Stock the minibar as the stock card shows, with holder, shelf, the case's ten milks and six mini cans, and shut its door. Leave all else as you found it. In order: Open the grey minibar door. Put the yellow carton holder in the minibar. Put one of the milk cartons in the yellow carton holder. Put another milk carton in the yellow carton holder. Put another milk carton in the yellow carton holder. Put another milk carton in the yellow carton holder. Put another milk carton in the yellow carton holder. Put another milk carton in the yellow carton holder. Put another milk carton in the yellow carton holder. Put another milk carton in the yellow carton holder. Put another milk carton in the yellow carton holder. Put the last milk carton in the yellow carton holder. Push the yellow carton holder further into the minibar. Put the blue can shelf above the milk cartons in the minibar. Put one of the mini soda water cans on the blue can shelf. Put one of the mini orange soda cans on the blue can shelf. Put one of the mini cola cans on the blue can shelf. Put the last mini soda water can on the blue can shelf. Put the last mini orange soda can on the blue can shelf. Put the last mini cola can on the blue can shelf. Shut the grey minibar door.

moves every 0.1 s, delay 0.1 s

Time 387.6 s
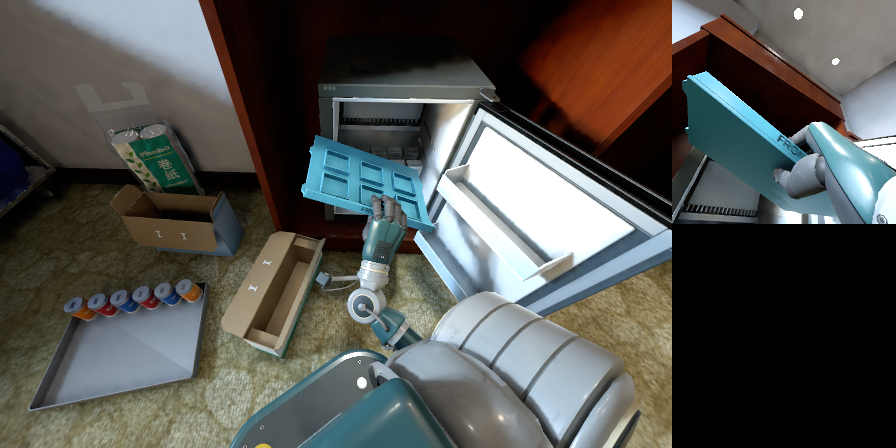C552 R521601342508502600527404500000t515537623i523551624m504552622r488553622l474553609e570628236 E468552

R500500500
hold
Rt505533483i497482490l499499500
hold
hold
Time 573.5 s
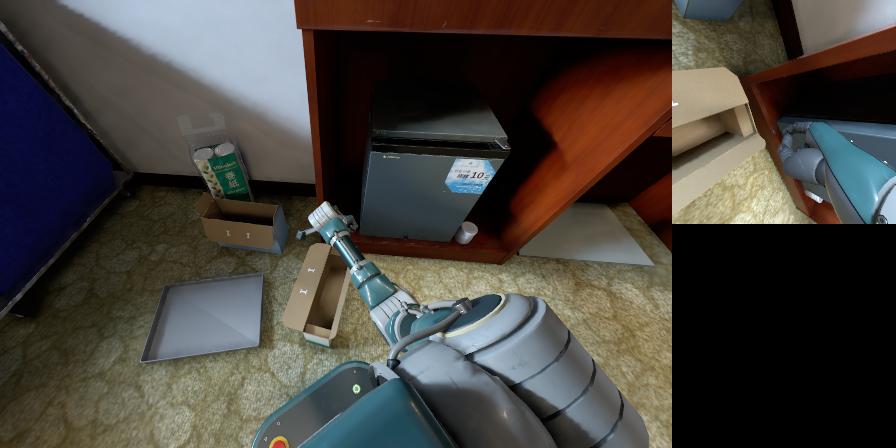C553 R511682368551582475498530595000t533578594i529610621m505540564r490538559l478538555e530633286 E468552

hold
R500499500500500500500
hold
R500512499e505499503
R501536497e508499504
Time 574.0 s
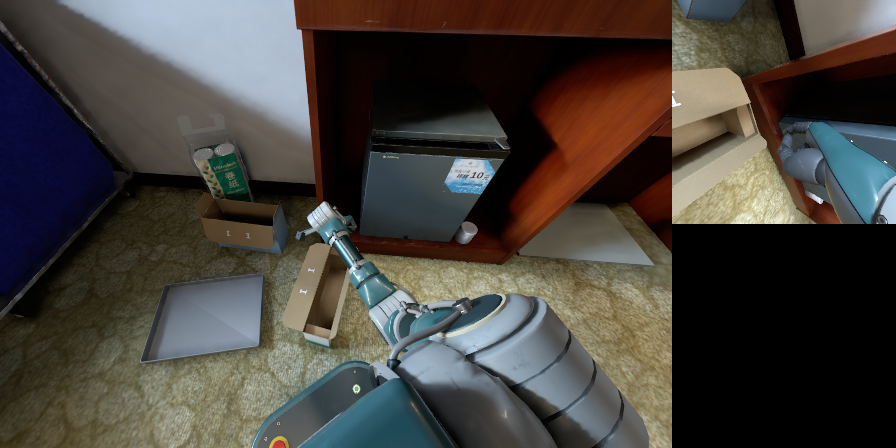C553 R511682368551582475497531595000t533578594i529610621m505540564r490538559l478538555e530633286 E468552

R503550496
R503551496
R501543497
R500532498
R500522499
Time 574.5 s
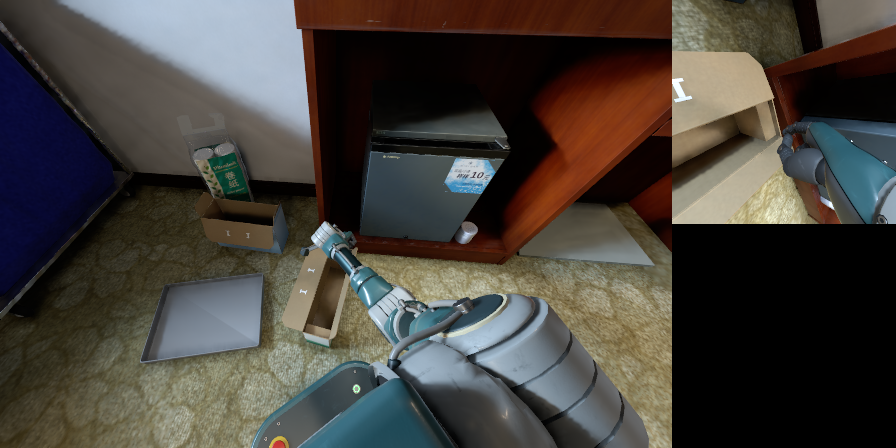C553 R512705366551582474498531595000t533578594i529610621m505540564r490538559l478538555e529633288 E468552

R502517499
R505511499
R509504498
R513500497500501500500
R515499496500502500500
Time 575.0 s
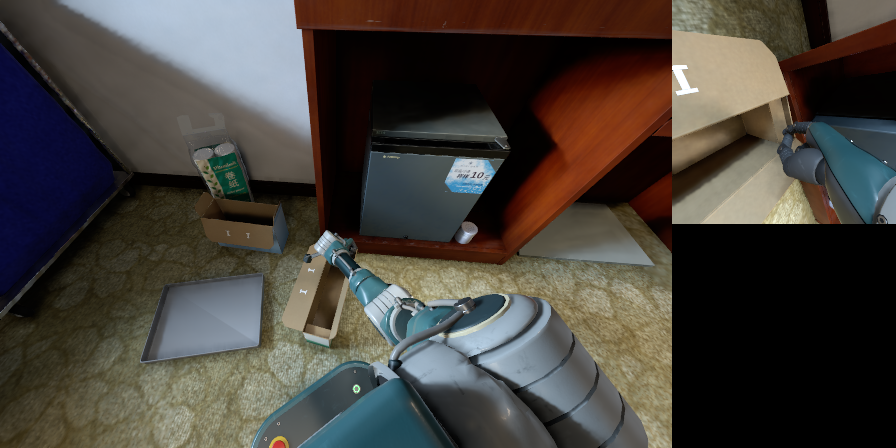C553 R514714365551582475497531595000t533578594i529610621m505540564r490538559l478538555e528632288 E468552

R516500496500504500500
R518499497500506500500
R520499498500508500500
R520500498500509500500i499499500
R519499498500509500500
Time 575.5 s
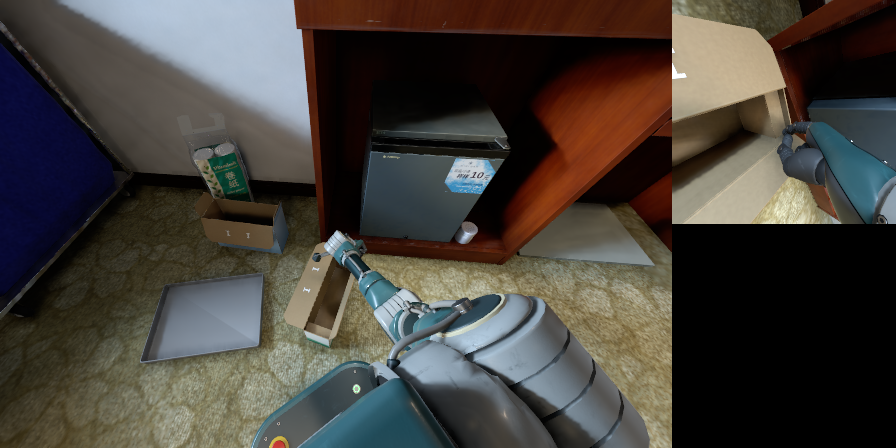C553 R523713364548582470506531595000t533578594i530610621m505540564r490538559l478538555e533633287 E468552

R519499498500508500500
R519499499500508500500
R518499499500507499500i499501500
R514499499500505499500
Ri499502499
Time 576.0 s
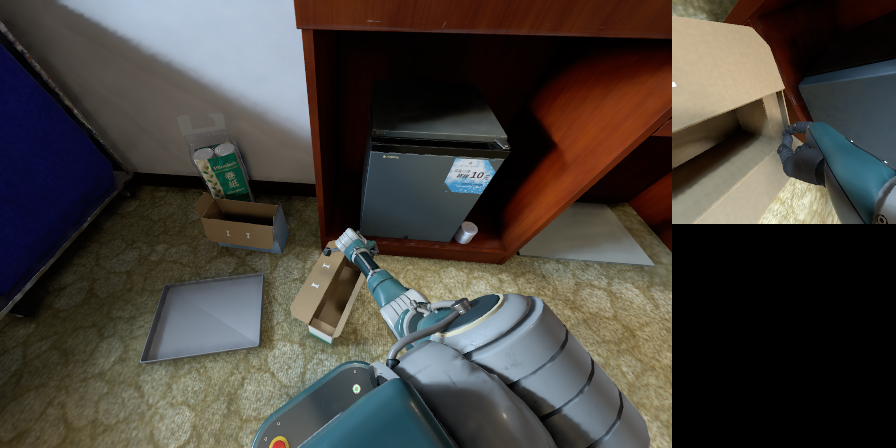C553 R533713363543582463520531593000t533578594i529609622m505540564r490538559l478538555e536633287 E468552

R498497501
R491493505
R488487507i499501500
R489481506
R492474504i500500501
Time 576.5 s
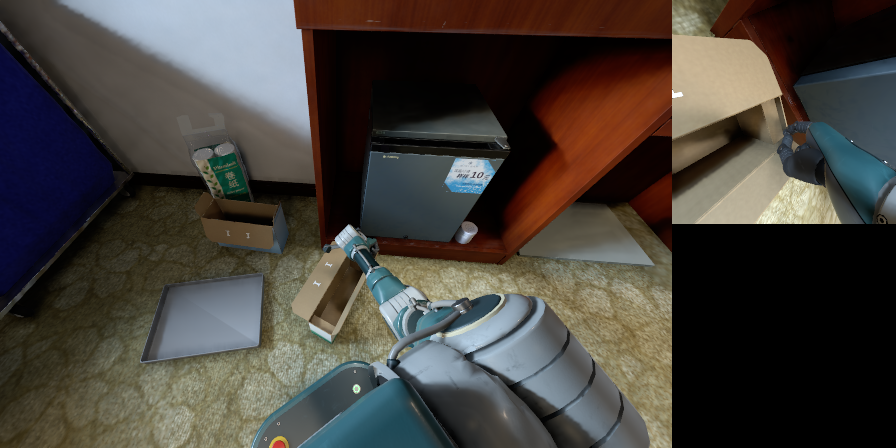C553 R531711364543582462522531593000t533578594i528610621m505540564r490538559l478538555e535632288 E468552

R496466501i501499500e502502494
R499460496
R499457489
R498454481
R497451475
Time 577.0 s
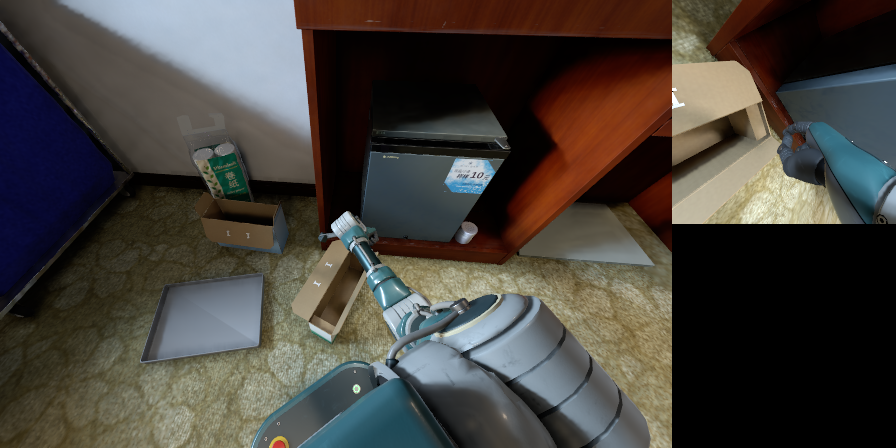C553 R529692363543582463521530593000t533578594i529609621m505540564r490538559l478538555e538634284 E468552

R497462478
R499482488
hold
hold
hold
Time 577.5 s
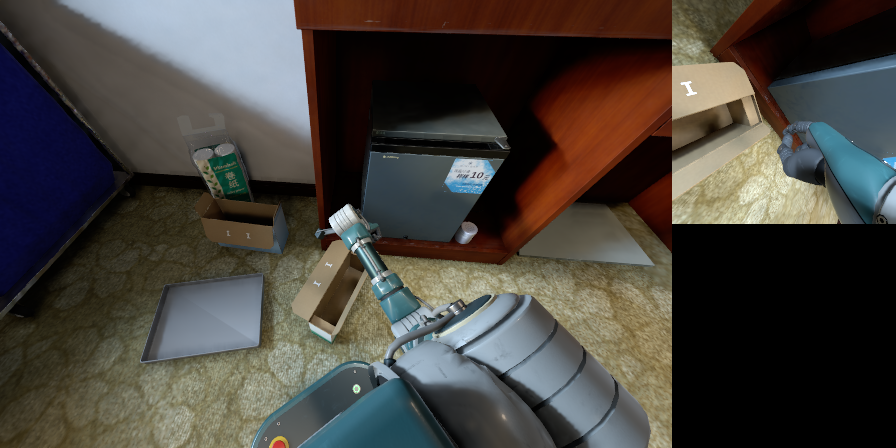C553 R528677356543582463522531593000t533578594i529610621m505540564r490538559l478538555e541636278 E468552

R504480491506499501500
R509460482512498501500
R512453478514497501500
R513454479514497501500
R513454479514497501500
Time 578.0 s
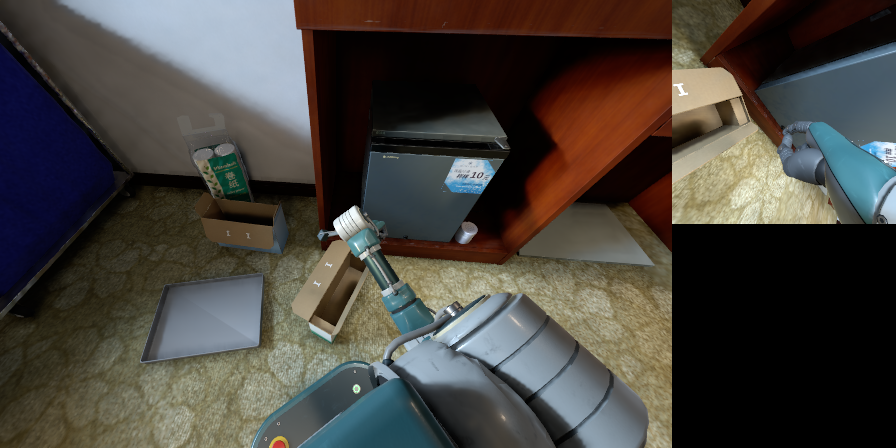C553 R531664350543587476519518597000t533578594i529610621m505540564r490538559l478538555e548637270 E468552

R511458480513497501500e524496478
R507473487508498501500
hold
hold
hold
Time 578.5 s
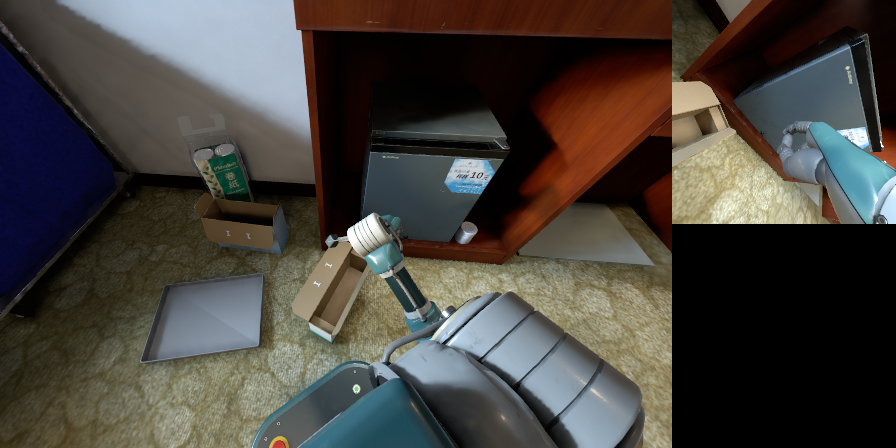C552 R535648344542591494514500599000t533578594i529610621m505540564r490538559l478538555e557635261 E468552

hold
Rt500493508i499500501m500499504r500500501
Rt497472524i496499502m500500522r500495511l501498503
Rt491443531i494496503m500526553r498509546l501497526
Rt485422521i494496502m499559556r497547562l498520550
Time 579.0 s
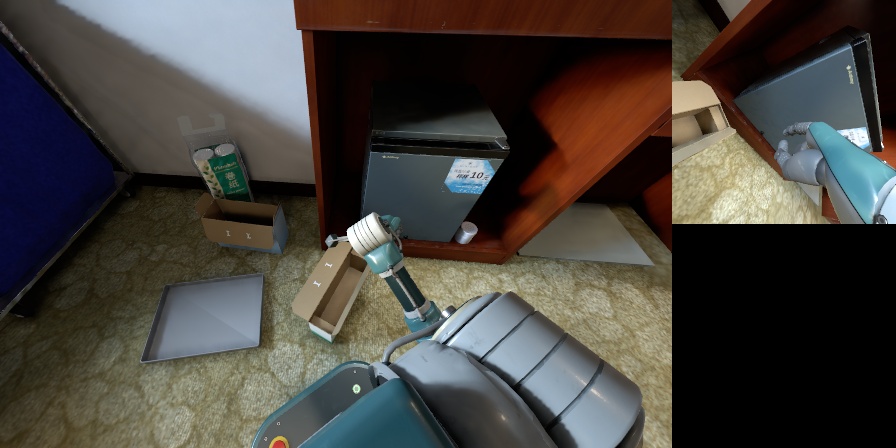C552 R535648344542591494514500599000t532564610i526610622m505538577r491534565l479536556e557635261 E468552

Rt486439508m499558538r497566550l493559547
Rt490460498m499540511r498561519l492568523
Rt495483496i499500500m500520500r501532500l497545500
Rt498492498m500511499r500514498
Rl500507496
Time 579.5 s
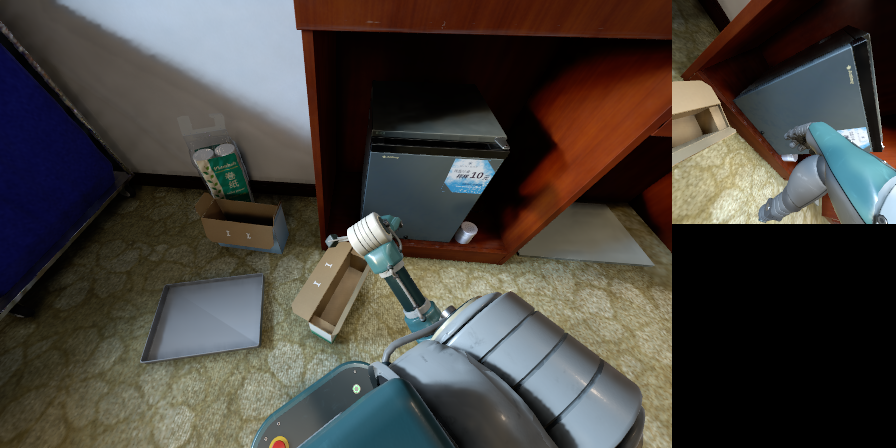C552 R535648344542591494514500599096t516490623i521606624m504602626r488603622l472598605e557635261 E468552

hold
hold
hold
hold
hold
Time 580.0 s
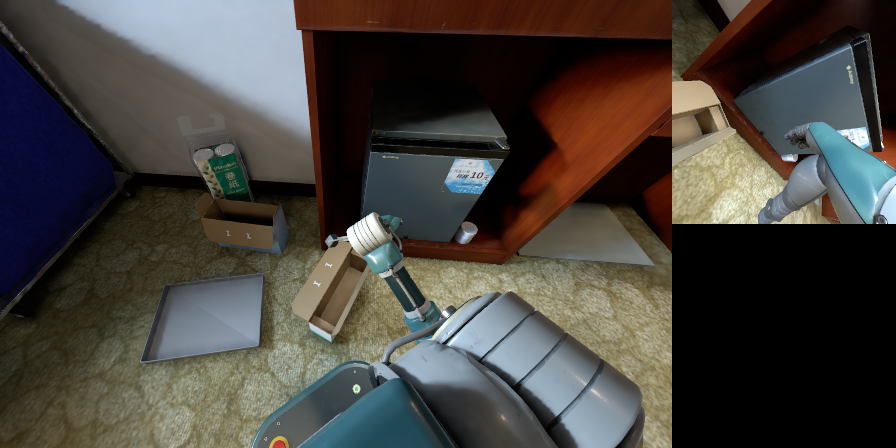C552 R535648344542591494514500599096t515488623i521606624m504606625r487607622l471604602e557635261 E468552

hold
hold
hold
hold
hold
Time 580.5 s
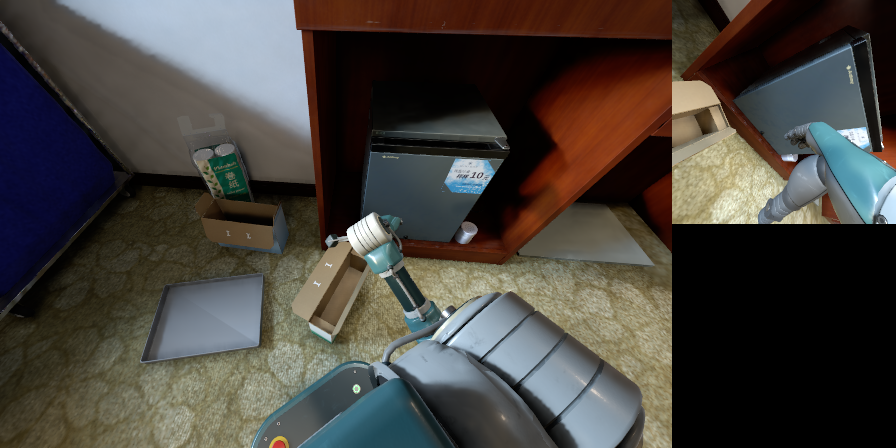C552 R535648344542591494514500599096t515488623i521606624m504606625r487607622l471604602e557635261 E468552

done
